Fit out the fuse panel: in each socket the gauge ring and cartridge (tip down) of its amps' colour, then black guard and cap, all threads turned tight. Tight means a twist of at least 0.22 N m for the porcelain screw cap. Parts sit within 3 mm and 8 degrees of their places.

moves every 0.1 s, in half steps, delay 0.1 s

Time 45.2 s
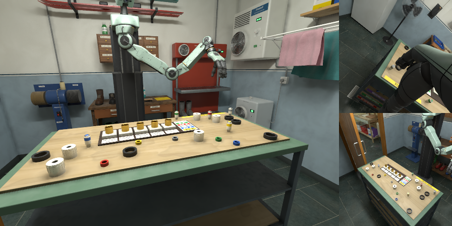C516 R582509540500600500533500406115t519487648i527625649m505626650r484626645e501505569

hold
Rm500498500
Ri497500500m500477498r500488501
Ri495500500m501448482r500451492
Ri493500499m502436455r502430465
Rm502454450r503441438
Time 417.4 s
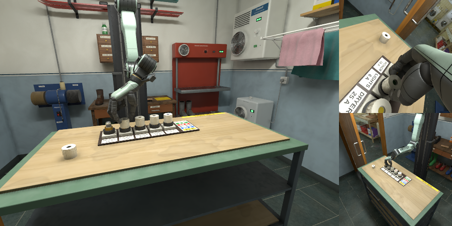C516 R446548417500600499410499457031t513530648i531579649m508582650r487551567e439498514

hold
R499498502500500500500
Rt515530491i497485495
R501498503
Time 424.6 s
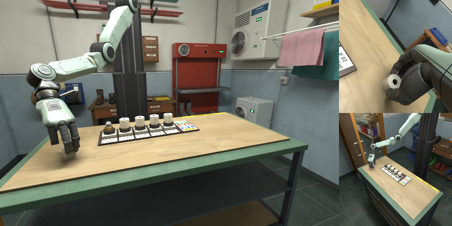C516 R410557373500600500570500428034t520530648i531582649m508584649r487548575e410475469

R505438512500492500500t501515497r500501497
R510424522500482500500t501516496i499492498r500501497
R516428532500472500500r500501497
R521444543500464500500r500501497
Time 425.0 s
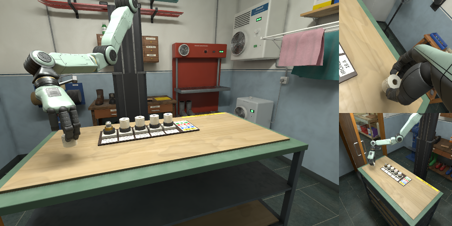C516 R411545375500600500574500433033t520530648i531581650m508583649r487549571e412479473

R524460551503462499500
R529472558503464499500
R532484565503464499500r499502499
R532492567503462499500
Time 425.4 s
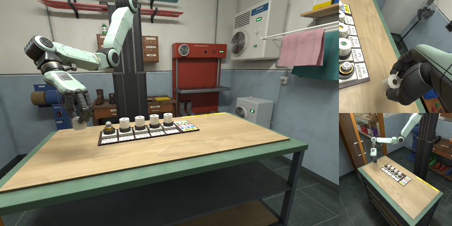C516 R417535386499600499589500455033t520530648i531581650m508583650r487550568e413482477

R533498566503462499500
R533504566503464499500
R536508570501470498500
R535510571501476498500
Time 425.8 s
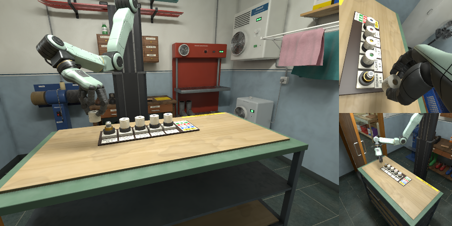C516 R424534401499600499598501482033t520530648i531581650m508583650r486552568e417486484

R526512555503486499500
R516514532
R508510514
hold
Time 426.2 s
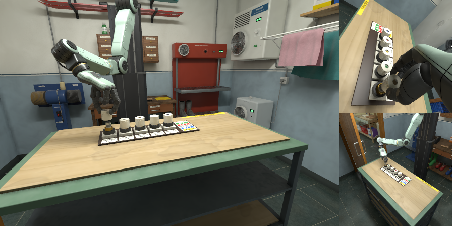C516 R429537413499600500600500493033t520530648i531581650m508583650r486552568e420491492

hold
hold
R498512499
R497524498
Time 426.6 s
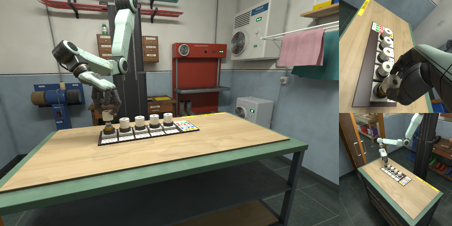C516 R430537413500600500600500493033t520530648i531581650m508583650r486552568e420491492

R498532499
R501534498
R500526500
R500516500
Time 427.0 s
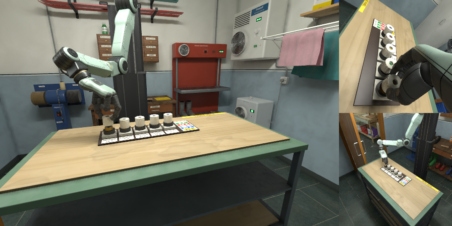C516 R429544412500600500600500493033t520530648i531581650m508583650r486552568e420491492

hold
hold
R499502502500514500500
R499502502500530500500
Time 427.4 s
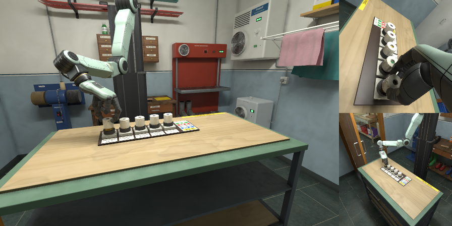C516 R429546412500600500600500493033t519530648i531581650m508583649r486552568e420491492

R501502503500548500500
R500502500500564500500
R500502500500570500500
R500502500499572502500
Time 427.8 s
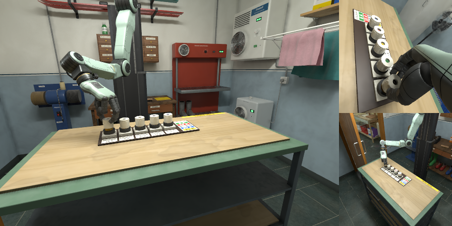C516 R429546412500600501591500459033t519530648i531581650m508583650r486552568e422495502

R500502500499572502500
R500502500500570500500
R498502499500568500500
R498502499499564502500
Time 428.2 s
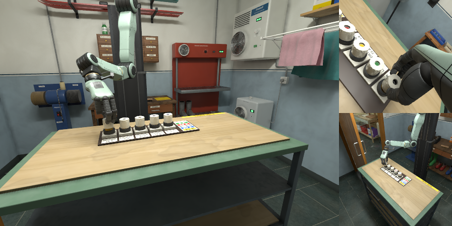C516 R430546412500600501558501418033t519530648i531581650m508583650r486552568e427498517

R498502499499560502500
R498502499499558502500
R497502501499558502500
R497502501499556502500
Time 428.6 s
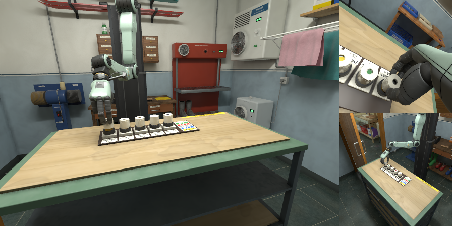C516 R430546412500600501515501401033t520530648i531582650m508583649r486552568e430499525

R498502499499556502500
R498502499500556500500
R497502501500556500500
R498502499502556501500
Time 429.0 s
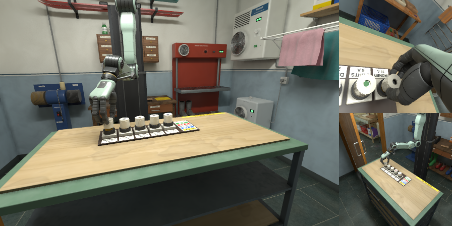C516 R430546412501600500472500404033t520530648i531582650m508583649r486552568e431500528

R500502500502560501500
R499502502502564501500
R499502502502566501500
R500502500502568501500
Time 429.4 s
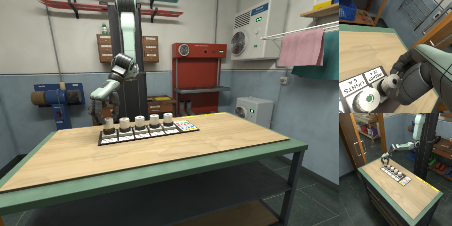C516 R430546412501600500432500427033t520530648i531582650m508583649r486552568e433499521

R500502500502570501500
R499502502500570500500
R499502502500570500500
R500502500503568499500
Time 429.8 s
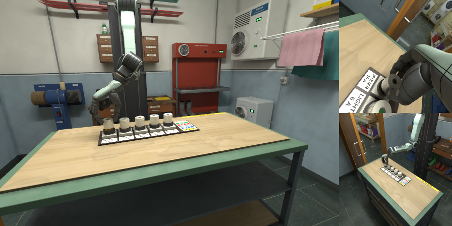C516 R430546412500600499404500472033t521530648i531582650m508583649r486552568e437497508

R500500500503558499500
R499500502503544499500
R499500502500526500500
hold
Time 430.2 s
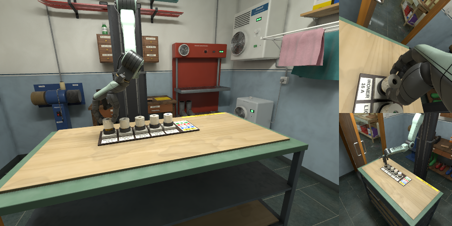C516 R430546412500600500401500516033t520530648i531582650m508583649r486552568e440492495

hold
R499498502500500500500
hold
hold
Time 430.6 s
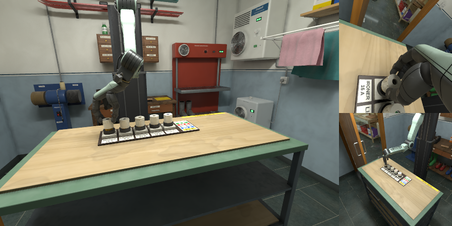C516 R430546412500600499402500521033t521530648i531582650m508582649r486552568e440491493

hold
R501500503501496498500t500514497
R502502501501494498500t500506499i499496499m500497499
R502502501500494500500t499500500i500501500m500501500
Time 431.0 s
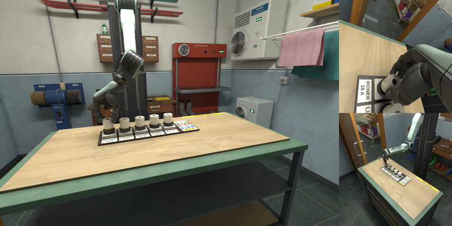C516 R430546412500600500402500520033t521530648i531582650m508583649r486552568e440491493

R502502501500492500500t500499500
R502502501500490500500i500501500m500501500
R500500500500484500500t500499500m500501500
R500500500498462499500t499498500i500502500m500502500
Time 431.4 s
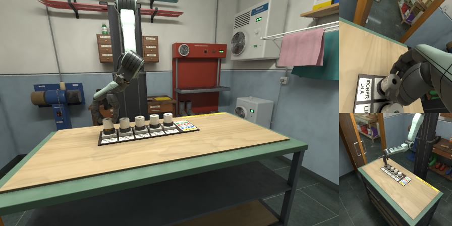C516 R430546412500600500401500515037t521528648i531584650m508584650r486552568e440492495

R500500500498442499500t499495500i500504500m500505500
R500498500500434500500t500497500
R500498500500432500500t500498500i500503500r500498503
R500500500498432499500t500499500r501497507
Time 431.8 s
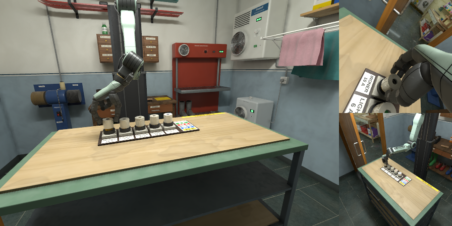C516 R430546412500600501403500477044t520524648i531587650m508588650r486552568e437496506

R500500500498432499500t499499500r501497508
R500498500498432499500r500499507
R500498500498434499500r500499505
R500498500498436499500
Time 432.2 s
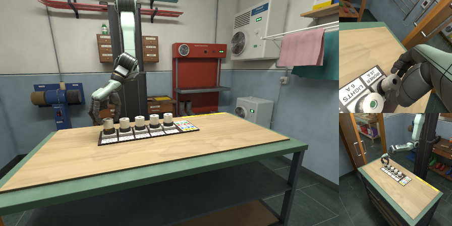C516 R430546412500600501427501431046t520524648i531588650m508589650r487549576e433499519

R500498500498440499500r500500502
R498500499498442499500
R499500497498444499500
R500500500498446499500
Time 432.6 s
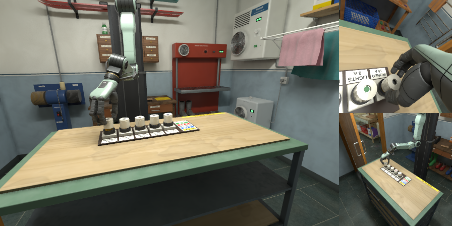C516 R430546412500600501467501406046t520523648i531588650m508589650r486548579e431499527

R500498500498448499500
R498498499498448499500
R499498497500444500500
R500500500500442500500
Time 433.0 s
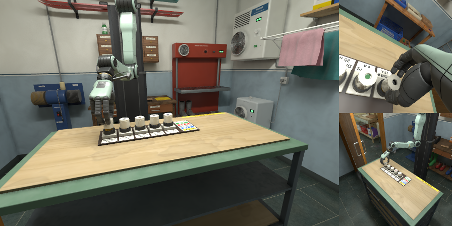C516 R430546412500600500507500400046t520523648i531588650m508589650r486549580e430499527

R500502500500440500500
R500500500500438500500
R500500500501434498500
R500500500503432499500
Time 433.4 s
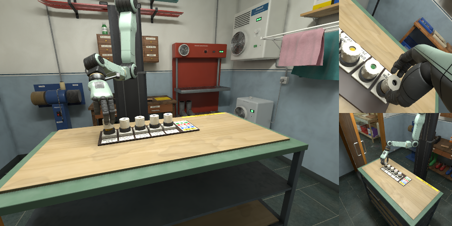C516 R430546412500600499551500414046t520523648i531588650m508589650r486549580e428499519

R498498499502432501500
R498500499500432500500
R499500502503434499500
R499500502503434499500
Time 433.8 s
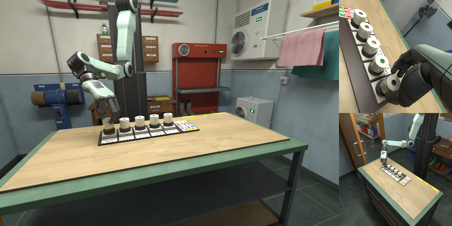C516 R430546412500600499587500451046t520523648i531588650m508589650r486549580e423496505

R500500500502438501500
R501500498502448501500
R500498500502466501500
R500498500500486500500
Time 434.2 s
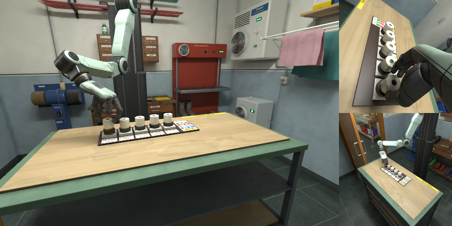C516 R430546412500600500600500496046t520523648i531588650m508589650r486549580e420490491

R499500502500496500500
R499500502
R500500500
Rt500502500i499497500m500497500
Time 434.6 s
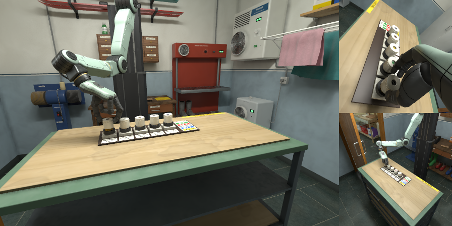C516 R430546412500600500600500503046t520523648i531588650m508589650r486549580e420489489

R500500500500504500500t500504500i499495500m500495500
R500500500i500495500
R500500500500504500500t500504500i500495500m500495500
R500500500500504500500t500499500i500495500m500496500
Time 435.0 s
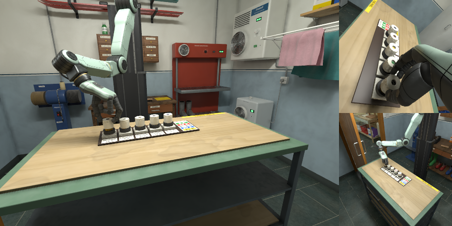C516 R430546412500600500600500501039t520526648i531584650m508585650r486549580e420490490

R502500501500504500500i500495500m500495500
R502500501500508500500t500502500i500499500m500499500
R500500500500516500500t501511499i499497499m500497499r500500498
R497500501500532500500t502519497i499494498m500495498r500500496
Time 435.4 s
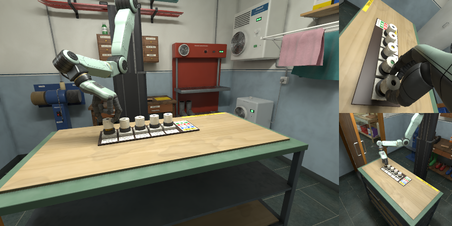C516 R430546412500600500600500496037t519525649i531580650m508581650r486549580e420490491

R500500500500552500500t502520495i499492497m500493497
R502500501500566500500t502520495i499489497m499490497r500500497
R502500501500572500500r500500497
R502500501499574502500r500500497
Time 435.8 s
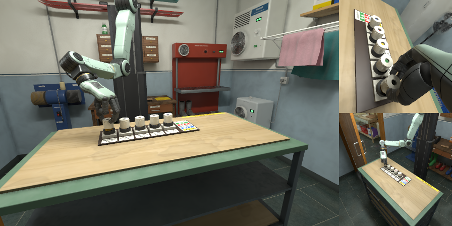C516 R430546412500600501592500461033t519529648i531580650m508581649r486549575e422494501

R502500501499572502500m500491497r500501497
R500500500498570499500t503519496r500501497
R500500500498568499500
R502500501499564502500t504520496r500501497
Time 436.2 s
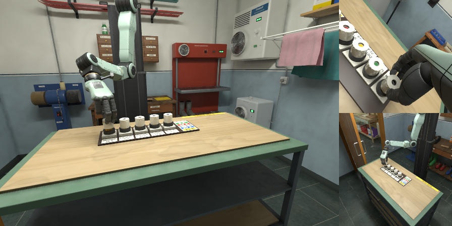C516 R430546412501600501557500418033t518529648i531580650m508581650r486550572e427498516

R502500501499560502500
R500500500499558502500
R500502500499556502500r500501498
R502502501499556502500
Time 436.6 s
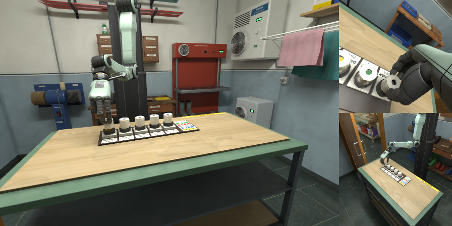C516 R430546412500600500514500401033t519529649i531580650m508581650r486550569e430499526

R502500501500556500500
R500502500500554500500
R502502501500554500500
R503500499502558501500
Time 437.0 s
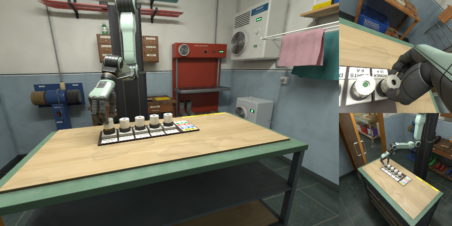C516 R429546412501600500471500404032t519529649i531580650m508581650r486551567e431500528

R503502499502560501500
R503502499502562501500
R500502500502566501500
R500502500502570501500
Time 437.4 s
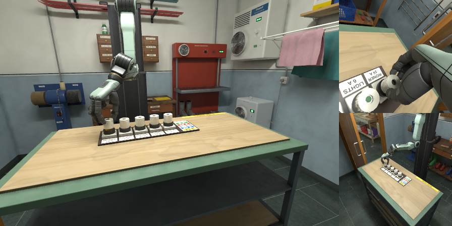C516 R430546412501600500432500427032t519529649i531580650m508581650r486551567e433499521

R501502498502572501500
R501502498502574501500
R501502498502574501500
R501502498503568499500
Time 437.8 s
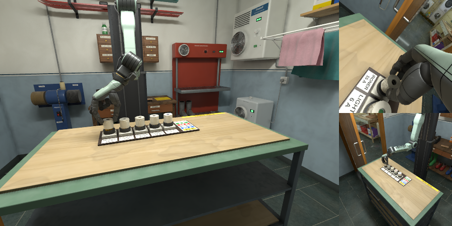C516 R429546412500600499404500473032t519529649i531580650m508581650r486551567e437496508

R501502498503556499500t505519495
R501502498503542499500
R501500498503522499500
hold
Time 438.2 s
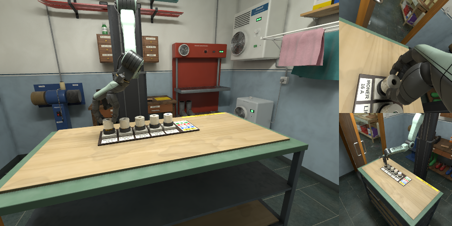C516 R430546412500600499401500517032t519529649i531580650m508581650r486551567e440492495

hold
Rt502514497i498492498m500493498
R501502498500496500500t501504499i499498499m500498499
Rt500499500i500501500m500501500
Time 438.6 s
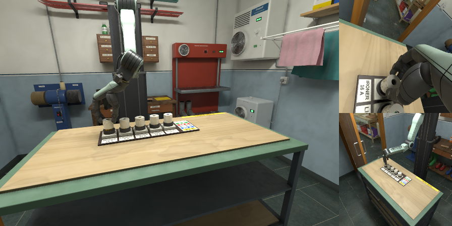C516 R430546412500600500402500519033t520529649i531581650m508581650r486551567e440492494

R501500498501494498500
R501500498501490498500i500501500m500501500
R500502500500484500500t500499500m500501500
R500502500500464500500t500497500i500503500m500503500
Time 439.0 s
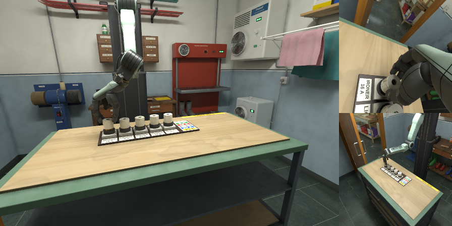C516 R430546412500600500401500514036t520527649i531583650m508583650r486551567e440492495

R500500500500444500500t500494500i500506500m500507500r500498504
R500500500500434500500t500496500r500497507
R499500502500432500500t500499500m501503500r500497508
R499500502498432499500r500499507
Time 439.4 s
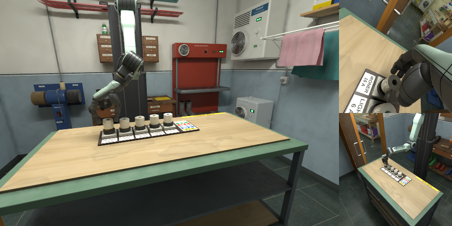C516 R430546411500600501403500477047t519522649i531588650m508589650r486549571e437496506

R499500502498432499500r500500505
R499502502497434501500r500501504
R500502500497434501500r500500502
R500500500498436499500
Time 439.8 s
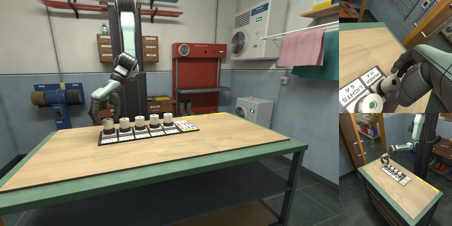C516 R430546412500600501427500431047t520523649i531589650m509589650r486548579e433499519

R500500500498440499500
R499500502500444500500
R499500502500446500500
R500502500499446497500
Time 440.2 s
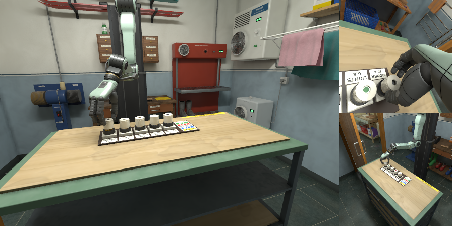C516 R430546412499600500467500406047t520523649i531589650m509589650r486548579e431499527

R498500499499446497500
R498500499500446500500
R500500500500446500500
R500500500500444500500
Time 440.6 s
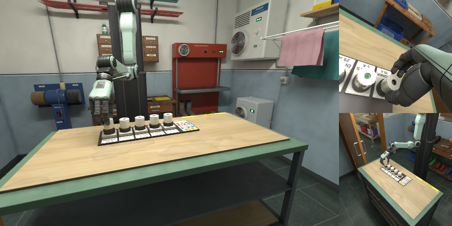C516 R430546412500600500508500400047t520523649i531589650m509589650r486548579e430499526

R500500500500440500500
R500500500500436500500
R498500499501434498500
R498500499503432499500
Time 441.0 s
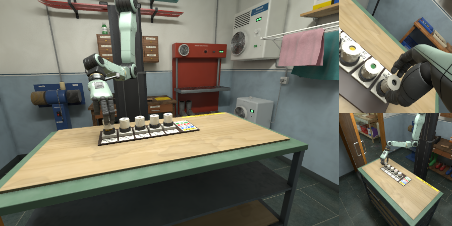C516 R430546412500600499551500414047t520523649i531589650m509589650r486548579e428499519

R500500500502432501500
R499500502500434500500
R499500502503434499500
R500500500502432501500
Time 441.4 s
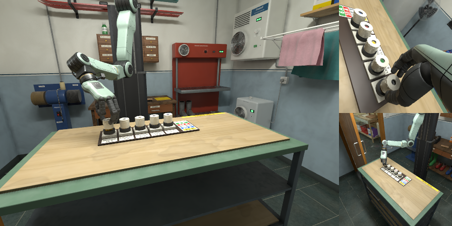C516 R430546412500600499587500451047t520523649i531589650m509589650r486548579e423496505

R501500498502438501500
R500500500503450499500
R500500500502464501500
hold
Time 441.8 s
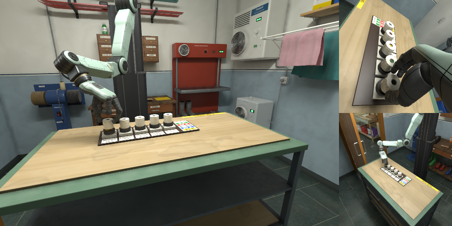C516 R430546412500600500600500495047t520523649i531589650m509589650r486548579e420490491

hold
hold
R500500500500500500500
hold
